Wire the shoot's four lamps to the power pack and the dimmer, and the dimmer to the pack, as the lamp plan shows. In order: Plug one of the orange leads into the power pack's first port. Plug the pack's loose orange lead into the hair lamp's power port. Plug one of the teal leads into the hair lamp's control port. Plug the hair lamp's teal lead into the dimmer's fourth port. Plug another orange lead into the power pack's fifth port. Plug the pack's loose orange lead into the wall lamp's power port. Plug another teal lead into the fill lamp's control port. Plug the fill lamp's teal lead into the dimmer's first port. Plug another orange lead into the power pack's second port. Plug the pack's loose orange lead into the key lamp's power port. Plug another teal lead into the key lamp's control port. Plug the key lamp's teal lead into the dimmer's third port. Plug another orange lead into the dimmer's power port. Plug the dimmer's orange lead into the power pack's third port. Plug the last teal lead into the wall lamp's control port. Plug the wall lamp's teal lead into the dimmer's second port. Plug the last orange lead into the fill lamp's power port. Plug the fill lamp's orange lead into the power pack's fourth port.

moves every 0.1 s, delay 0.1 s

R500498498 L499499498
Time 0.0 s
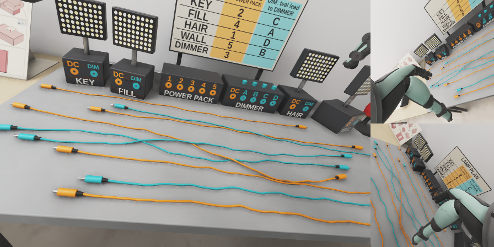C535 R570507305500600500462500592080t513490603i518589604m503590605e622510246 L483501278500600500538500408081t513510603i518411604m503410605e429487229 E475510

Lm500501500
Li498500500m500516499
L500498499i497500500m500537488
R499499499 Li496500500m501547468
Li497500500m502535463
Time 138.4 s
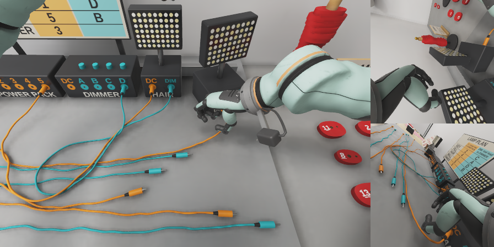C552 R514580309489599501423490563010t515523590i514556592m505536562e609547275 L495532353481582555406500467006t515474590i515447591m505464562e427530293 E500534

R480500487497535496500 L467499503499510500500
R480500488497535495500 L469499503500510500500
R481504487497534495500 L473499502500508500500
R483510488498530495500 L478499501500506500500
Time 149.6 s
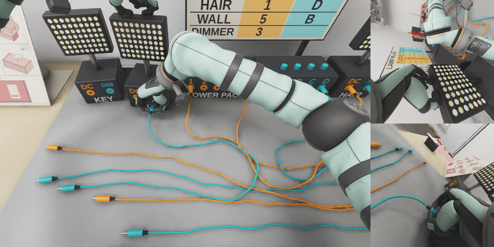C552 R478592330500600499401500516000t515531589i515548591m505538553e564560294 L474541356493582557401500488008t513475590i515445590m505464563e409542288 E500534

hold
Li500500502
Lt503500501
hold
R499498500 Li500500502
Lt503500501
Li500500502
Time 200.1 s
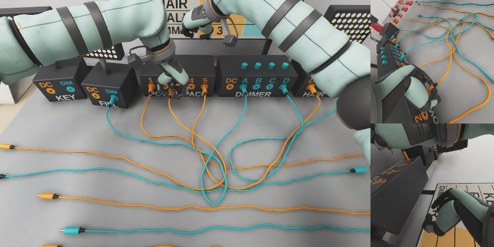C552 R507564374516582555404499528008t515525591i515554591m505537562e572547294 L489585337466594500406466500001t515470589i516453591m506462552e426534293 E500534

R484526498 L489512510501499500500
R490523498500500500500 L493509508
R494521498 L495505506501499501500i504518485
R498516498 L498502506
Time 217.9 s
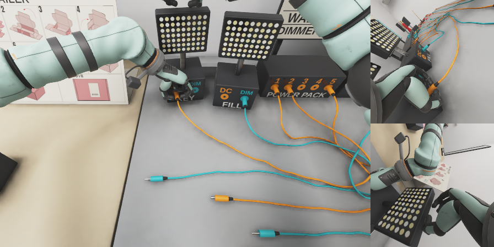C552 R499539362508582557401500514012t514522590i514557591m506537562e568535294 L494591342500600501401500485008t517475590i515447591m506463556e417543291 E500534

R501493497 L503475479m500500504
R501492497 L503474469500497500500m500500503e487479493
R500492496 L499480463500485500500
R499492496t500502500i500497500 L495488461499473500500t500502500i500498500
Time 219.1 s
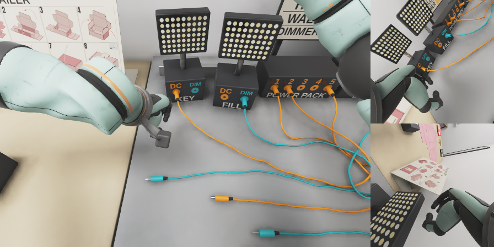C552 R494533363507582557401500513006t515526590i515553591m505537562e561530294 L486581308501600500471500404010t515477591i515444591m506464562e407515280 E500534

R495499500 L493500482500474501500
R497499500 L496500488499481501500
L498500493499490501500
hold
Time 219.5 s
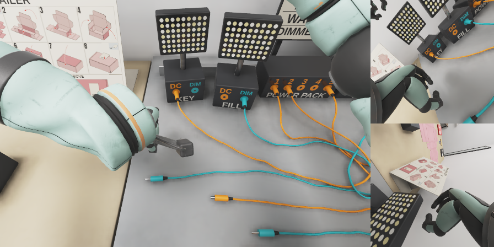C552 R491533364508582557401501513008t515525590i515554591m505537562e558529294 L483582302501600501505501400010t515477591i515444591m506464562e416507281 E500534

hold
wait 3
L501499498
hold
hold
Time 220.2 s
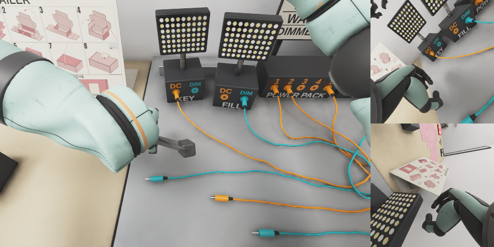C552 R491533364508582557401501513008t515525590i515554591m505537562e558529294 L483582301500600500506500400010t515477591i515444591m506464562e417506281 E500534

hold
B496501500
B484503500
B470505499
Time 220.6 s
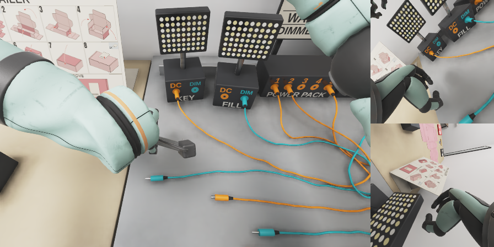C552 R491533363508582557401501513008t515525590i515554591m505537562e558529293 L483582301500600500506500400010t515477591i515444591m506464562e417506280 E500534

B464506499
B469505500
B482503500
hold
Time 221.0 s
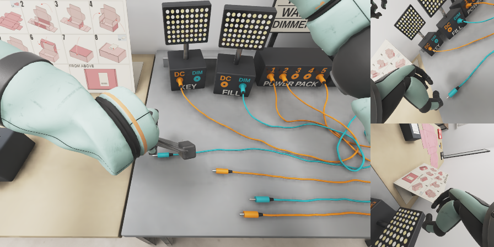C551 R491531364508581558401501513008t515525590i515554591m505537562e559530298 L484581302500600501506501400010t515477591i515444591m506464562e418506285 E500534

hold
hold
hold
hold
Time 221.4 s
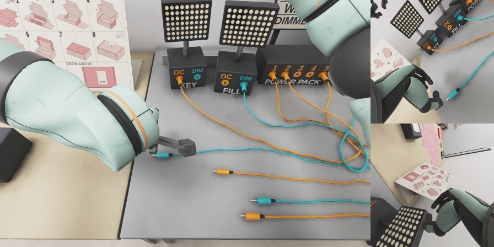C552 R491534364508582557401501513008t515525590i515554591m505537562e557529292 L483582301500600499506499400010t515477591i515444591m506464562e417506279 E500534

hold
hold
hold
hold
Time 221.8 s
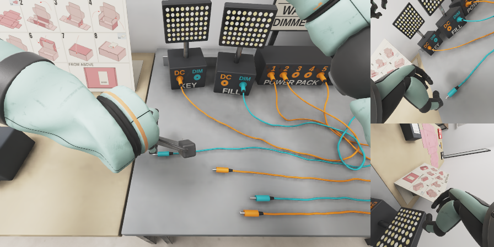C552 R491533364508582557401501513008t515525590i515554591m505537562e558530294 L483582301500600500506500400010t515477591i515444591m506464562e417506281 E500534

L504508499
L508518500
L511525501
L511529502
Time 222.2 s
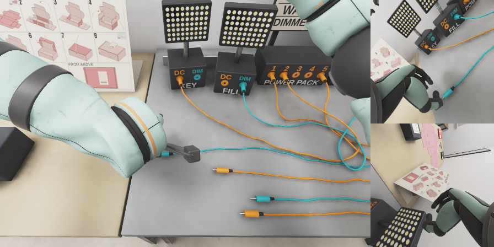C552 R491533364508582557401501513008t515525590i515554591m505537562e558529294 L486588302500600500506500400010t515477591i515444591m506464562e420509283 E500534

L507527501
L503522500
L501516498
L500510498
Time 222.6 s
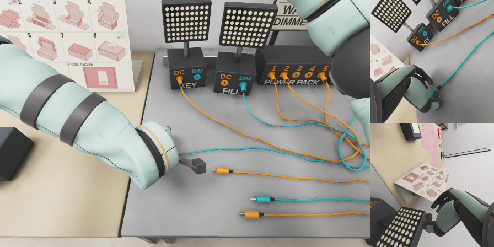C552 R491533364508582557401501513008t515525590i515554591m505537562e558529294 L488599302500600500506500400010t515477591i515444591m506464562e426517288 E500534

L500504499
hold
Lt499500500
Lt500497500i500502501
Lt500495500i500504501
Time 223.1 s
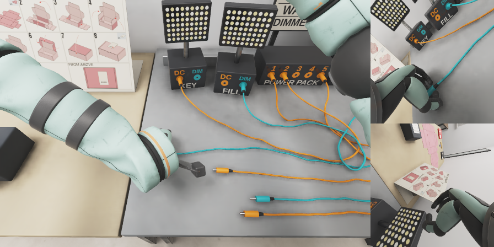C552 R491533364508582557401501513008t515525590i515554591m505537562e558530294 L488601303500600500506500400010t515477590i515444591m506464562e427519290 E500534

Li500504501
Li500504501
Li501504501
Lt500499500i501504501
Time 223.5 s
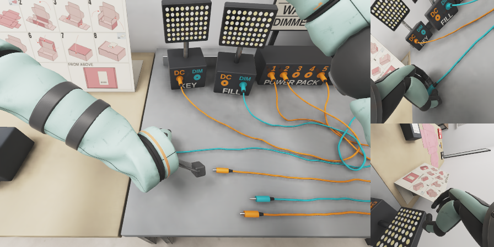C552 R491533364508582557401501513008t515525590i515554591m505537562e558530294 L488601303500600500506500400004t515472590i515449591m506464562e427519290 E500534

Lt500499499i500503499
Lt501490494i502510494m500500498
Lt502482489i503516489m500500497
Lt502481489i503516489
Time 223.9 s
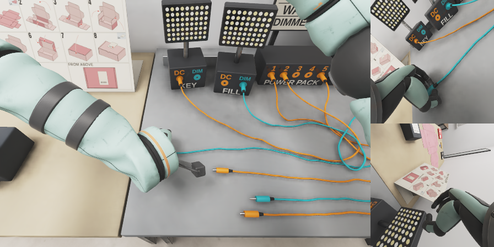C552 R491533364508582557401501513008t515525590i515554591m505537562e558530294 L488601302500600500506500400001t515472590i516452590m506464562e427519290 E500534

Lt503480489i502518489m500500497
Lt504481489i503518489m500500497
hold
Lm500500497
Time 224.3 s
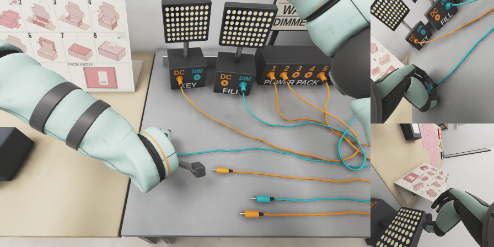C552 R491533364508582557401501513008t515525590i515554591m505537562e558529294 L488601302500600500506500400000t514470589i516452590m506464558e427519290 E500534

hold
L500499499
L500493499m500499498
L500485499
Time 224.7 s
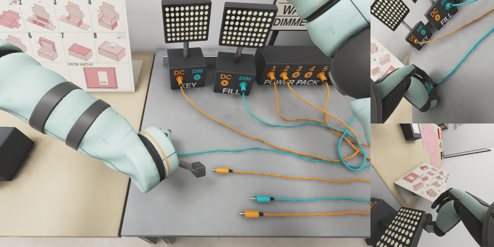C552 R491533364508582557401501513008t515525590i515554591m505537562e558529294 L488601302500600500506500400000t514470589i516452591m506464555e427519290 E500534

L501473500500502500500
L503463502501505500500
L507464510502516498500
L511471520504527497500
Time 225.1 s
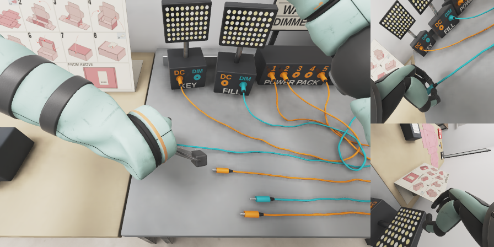C552 R491533364508582557401501513008t515525590i515554591m505537562e558529294 L489589304501600501499501400000t514470589i516452591m506463553e424512286 E500534

L512482527505533496500
L513491530505536495500
L514495530506536495500e479526499
L514496528506536495500e487520500
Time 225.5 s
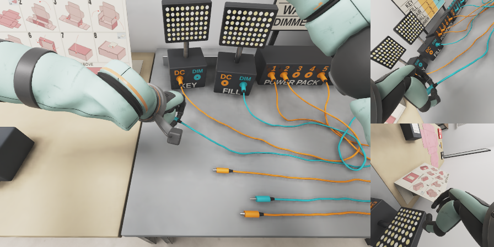C552 R491533364508582557401501513008t515525590i515554591m505537562e558529294 L496583316508600505451508413000t514470589i516452591m506463553e410519284 E500534

L514497526505535494500e495514502
L513497526505533494500e503515506
R501499499 L513496528506532495500e506533511
L514496528506532495500i504518486m500499499e512550515
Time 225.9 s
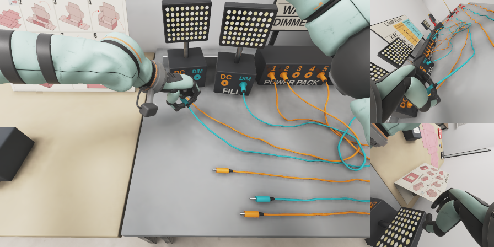C552 R491533364508582557401501513008t515525590i515554591m505537562e558530294 L502581328517598506415517450000t514470589i516452591m506463553e408525285 E500534

L512497522504527495500
L508498515503520496500
L505498507503512497500
hold
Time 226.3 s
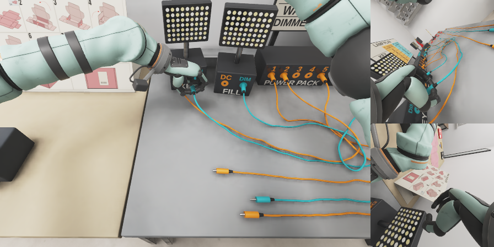C552 R491533364508582557401501513008t515525590i515554591m505537562e558530294 L506580337525597503404525485000t514470589i516452591m506462552e414542290 E500534

hold
L500499499
hold
B505496500
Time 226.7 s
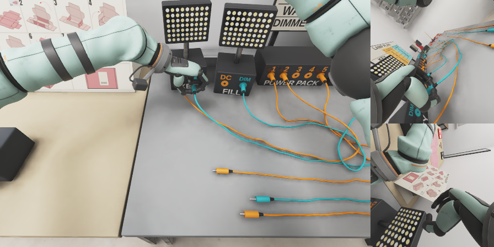C552 R491533364508582557401501513008t515525590i515554591m505537562e558530294 L507581337526597504404526487000t514470589i516452591m506462552e415544290 E500534

B516489500
B527482501
B531479501
B527481501
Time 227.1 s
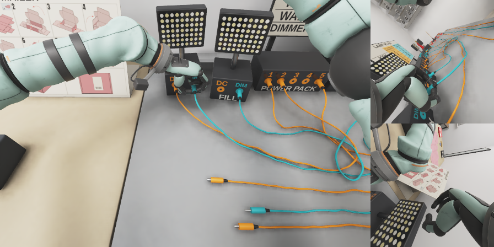C552 R492533365508582557401501513008t515525590i515554591m505537562e557530293 L507581338526597504404526487000t514470589i516452591m506462552e415545290 E500534

B516489500
hold
Lt505481489
hold
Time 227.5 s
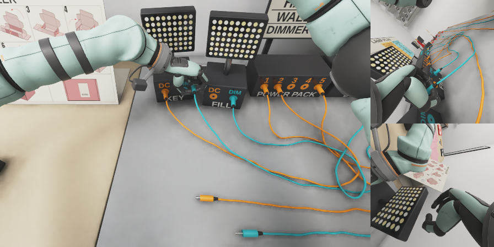C552 R491533363508582557401500513008t515525590i515554591m505537562e558529293 L506580336525597504404526487000t514470589i516452591m506462552e414543289 E500534

hold
hold
hold
hold
